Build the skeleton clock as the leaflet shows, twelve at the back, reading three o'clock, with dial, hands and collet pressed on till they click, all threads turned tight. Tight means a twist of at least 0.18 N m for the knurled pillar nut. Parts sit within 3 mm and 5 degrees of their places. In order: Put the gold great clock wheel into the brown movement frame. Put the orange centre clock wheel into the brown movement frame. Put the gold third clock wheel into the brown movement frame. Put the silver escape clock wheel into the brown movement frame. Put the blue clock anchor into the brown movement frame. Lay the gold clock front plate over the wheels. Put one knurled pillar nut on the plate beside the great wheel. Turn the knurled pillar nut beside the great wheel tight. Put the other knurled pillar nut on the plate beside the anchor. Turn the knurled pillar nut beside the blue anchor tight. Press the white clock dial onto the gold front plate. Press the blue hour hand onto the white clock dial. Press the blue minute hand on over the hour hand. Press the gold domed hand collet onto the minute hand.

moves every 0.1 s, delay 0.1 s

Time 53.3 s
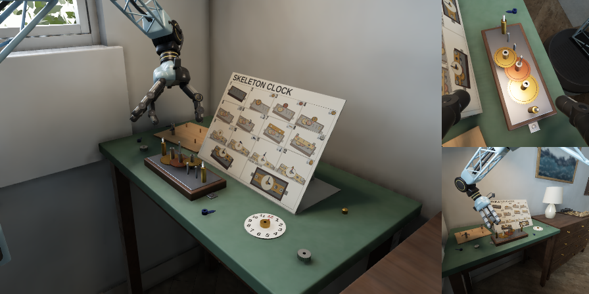C524 R465586505510582444403494475106t500431676i530621660m500560678r470625657e422481445

R492499527507513501500t500508500m500489500
R492500527507513501500t500509500m500489498
R493500527507513500500t500509500m500488493
R494501527507513500500t500509500m500488488
R495500527507513500500t500509500m500490485
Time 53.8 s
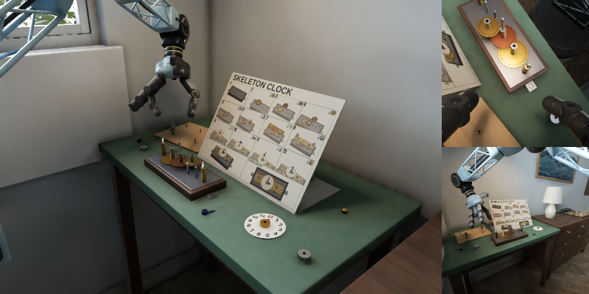C524 R460586520497589454400496499075t500442676i530621660m500540671r470625657e424488449

R497502527507513499500t500509499m500491489
R499503527507513499500t500509495m500491494
R500503527507513498500t500510490m500490498
R503503527507513498500t500511486m500495500
R504504527507513498500t500510486m500495500
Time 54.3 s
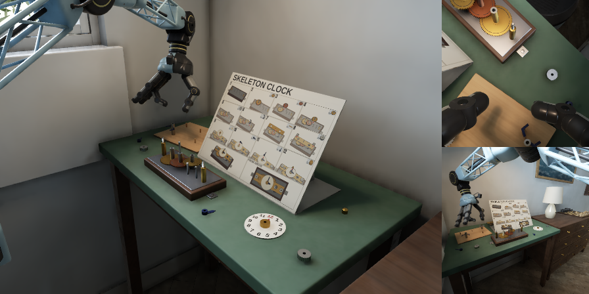C524 R460587535489594466403497523045t500458667i530621660m500526660r470625657e426496453

R508505526507514498500t500510491
R512506525507513497500t500508496
R516507523507513496500t500507499
R519509519506513496500t500506501
R523509515506513496500t500503501
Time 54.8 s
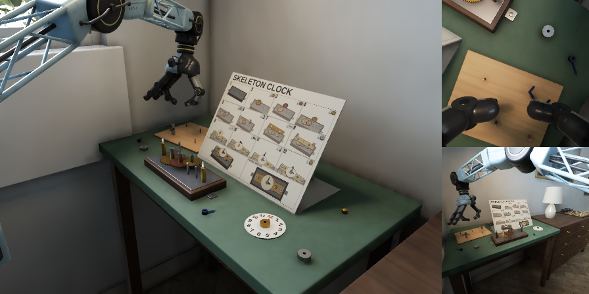C524 R466590548487597480411498546030t500471657i530621660m500524660r470625657e428506457

R527511511506513496500t500503500i500502498m500497499r500499501
R529510507506513495500t500501500i500503497m500499500r500500499
R530512502506513495500m500499500
R532512498506513495500t500502500i500505496m500501500r500502498
R533512494505513495500r500505496
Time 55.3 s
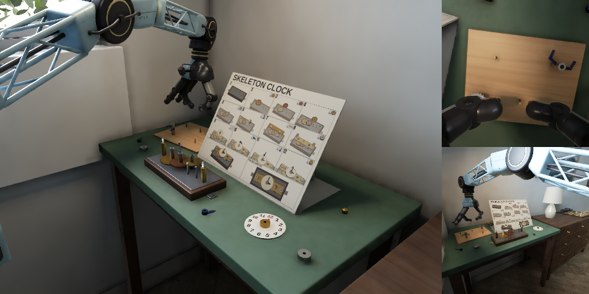C524 R482597552492599492425499566026t500473658i530621660m500522660r470621661e434510456

R532513492505512494500t500501500m500501500
R530512490504511494500i500501499r500502498
R527511489503510495500
R520508492503507497500
R510503496
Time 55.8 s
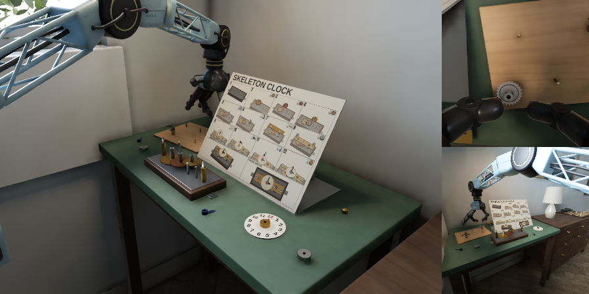C524 R496603548499600500439500580026t500474658i530625657m500523660r470624657e438507452

hold
hold
hold
R500508500499500499500
R501516502
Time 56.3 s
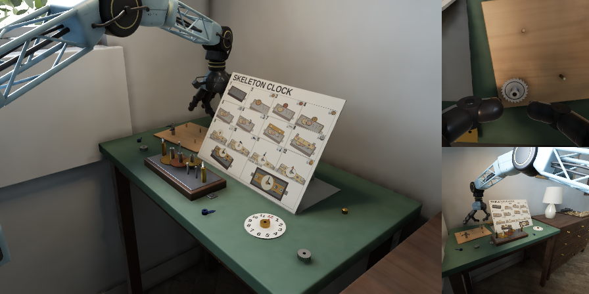C524 R497604547500600500440500580026t500474658i530625657m500523660r470624657e438507452

R501518502
R501513500
R500510499
R500509500
R500505500
